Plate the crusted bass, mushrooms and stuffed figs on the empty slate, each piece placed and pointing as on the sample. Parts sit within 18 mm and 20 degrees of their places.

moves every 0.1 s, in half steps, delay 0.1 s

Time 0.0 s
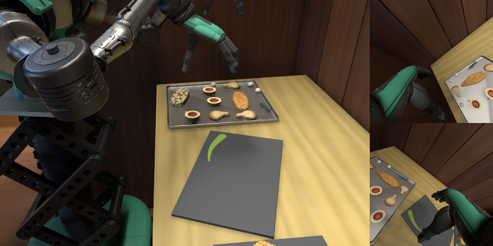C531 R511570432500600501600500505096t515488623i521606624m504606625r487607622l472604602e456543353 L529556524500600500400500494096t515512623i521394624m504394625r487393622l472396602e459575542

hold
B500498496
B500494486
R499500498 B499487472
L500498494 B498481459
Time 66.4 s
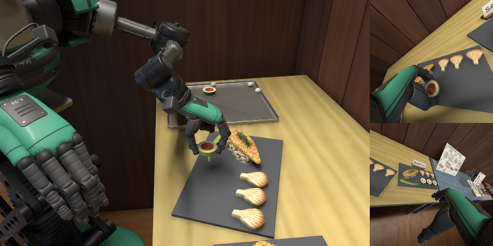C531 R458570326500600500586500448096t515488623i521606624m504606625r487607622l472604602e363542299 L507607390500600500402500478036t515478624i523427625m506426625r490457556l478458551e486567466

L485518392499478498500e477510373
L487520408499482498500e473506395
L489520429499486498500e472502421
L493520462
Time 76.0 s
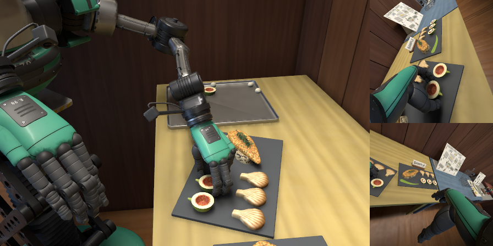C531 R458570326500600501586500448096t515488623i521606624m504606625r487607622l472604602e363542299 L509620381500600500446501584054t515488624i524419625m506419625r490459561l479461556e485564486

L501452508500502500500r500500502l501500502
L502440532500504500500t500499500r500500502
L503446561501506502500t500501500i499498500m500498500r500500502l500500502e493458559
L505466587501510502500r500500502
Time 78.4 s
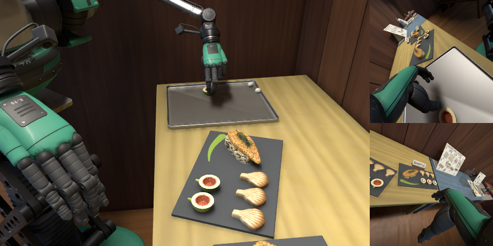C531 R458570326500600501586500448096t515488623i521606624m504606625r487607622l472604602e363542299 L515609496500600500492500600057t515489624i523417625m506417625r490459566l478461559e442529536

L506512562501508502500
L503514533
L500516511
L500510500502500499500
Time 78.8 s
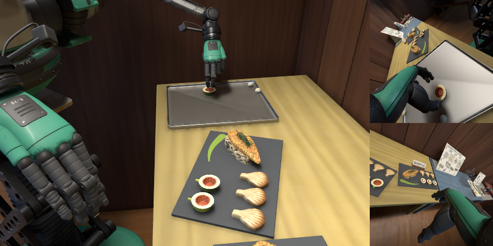C531 R458570326500600501586500448096t515488623i521606624m504606625r487607622l472604602e363542299 L516611507500600499497501600057t515489624i523417625m506417625r490459566l478461559e444530535

L499504498
hold
hold
L500518500
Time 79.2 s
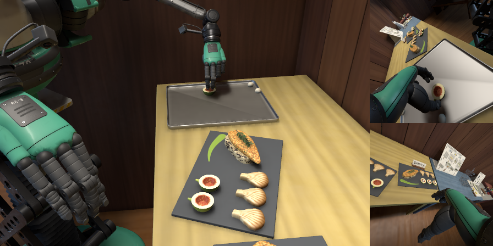C531 R458570326500600501586500448096t515488623i521606624m504606625r487607622l472604602e363542299 L516612507500600500497500600057t515489624i523417625m506417625r490459566l478461559e444530535

L499536498t500497500i500503500m500503500
L499542498t500491500i500508500m500509500
L500534500t500498500i500501500m500502500
L500520500t500494499i500502500m500502499r500500499l501500499
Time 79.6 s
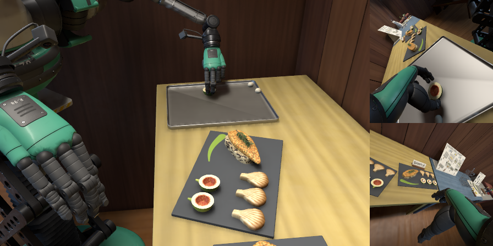C531 R458570326500600501586500448096t515488623i521606624m504606625r487607622l472604602e363542299 L516619507500600500497500600046t515484625i523422625m506423625r490459566l478461559e447532535

Lt500499500i500502500m500503500r500501500l501500500
Lt500496500i500505500m500505500
Lt500496500i500505500m500504500r500500501
Lt500496500i500505500m500504500
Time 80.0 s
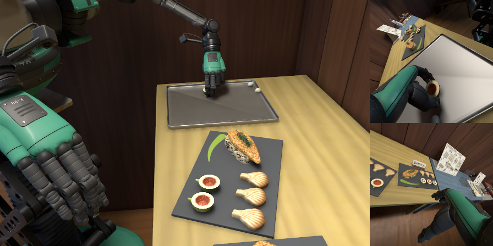C531 R458570326500600501586500448096t515488623i521606624m504606625r487607622l472604602e363542299 L516621506500600500497500600041t515481624i523425625m506426625r490460566l479461559e447532534

L500484500t500498500i500501500m500501500
L500462500t501493499i500502499m500503499r500500498l500499499
L499442487500494500500t501488498i500503499m500504498r500500497l500500497
L497430467500482500500i500504499m500505498r500500497
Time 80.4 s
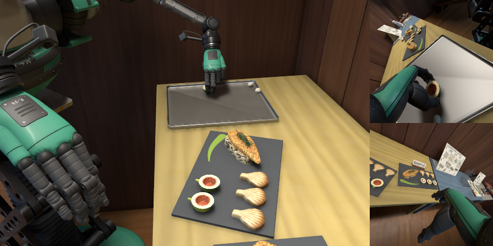C531 R458570326500600501586500448096t515488623i521606624m504606625r487607622l472604602e363542299 L516616506500600500497500600039t515480624i523426625m506427625r490460565l479461559e444530535

L498440441500468500500t500489498i500506500m500506499r500500497l501500497
L496468420500456500500i499506499r500500497
L495490407498450501500r500500497l501499498
L496498405498446501500t501489498r500500497l500500498
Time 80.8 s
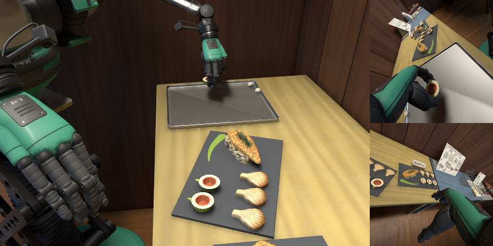C531 R458570326500600501586500448096t515488623i521606624m504606625r487607622l472604602e363542299 L516606493500600501472499596037t515479624i524427625m507427625r490460561l479461555e438524536

L497500406500448500500
L497500413500452500500r500499497l500500498
L498498419499456498500
L498498430499462498500
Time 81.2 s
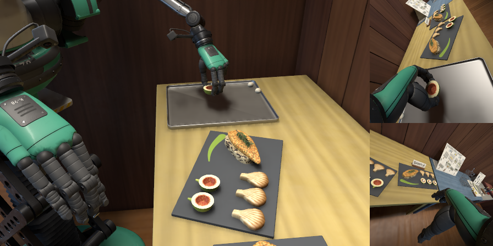C531 R458570326500600500586500448096t515488623i521606624m504606625r487607622l472604602e363542299 L515606475499600501441499580037t515479624i523427625m507427625r491459558l479460553e442517533

L496500437497468499500r499499499l500499499e534472478
L496500441498468501500e525508492
L495500433498462501500e524550506
L498500419500454500500r500499499l500499499
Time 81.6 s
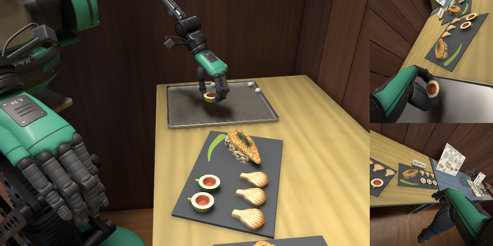C531 R458570326500600501586500448096t515488623i521606624m504606625r487607622l472604602e363542299 L515606463499600500425499567037t515479624i523427625m507427625r490458557l479459552e447514531

L499498408501450497500
L500500403501448497500
L500500403501446497500
L497500402502446499500
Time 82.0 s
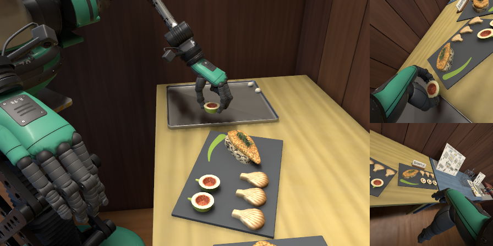C531 R458570326500600500586500448096t515488623i521606624m504606625r487607622l472604602e363542299 L514607445499600500408500538037t515479624i523427625m507427625r490458556l478459551e458532529

L497502402502446499500
L495504403500446500500e574618380
L495504403500446500500e564594364
L495506401503446501500e553576354
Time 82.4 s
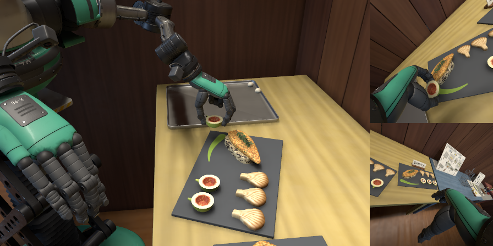C531 R458570326500600500586500448096t515488623i521606624m504606625r487607622l472604602e363542299 L514607425500600499400500501037t515479624i523427625m507427625r490458556l478458551e474558511

L493510402503448501500
L494518403502448499500
L494520414502454499500e512524368
L495522429502462499500e517488396
